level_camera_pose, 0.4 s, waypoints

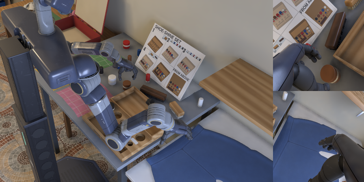R 202 1067 878, 0 100 0, 91 0 42, 96, tips 15 -12 123, 21 106 124, 4 106 125, -13 107 122, -28 104 102. L -8 1207 1433, 0 100 -1, -97 0 -24, 62, tips 15 -8 125, 24 -85 125, 6 -86 125, -10 -40 66, -22 -39 60. Base. Camera 1290, 3 67 74, 100 -4 0
R550767469500600500591500542096t500500500i500500500m500500500r500500500l500500500 L498802608500600499403500476062t500500500i500500500m500500500r500500500l500500500 B500500500

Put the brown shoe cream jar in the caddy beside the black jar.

R550767470 L498811607500600499403500476062r500500499
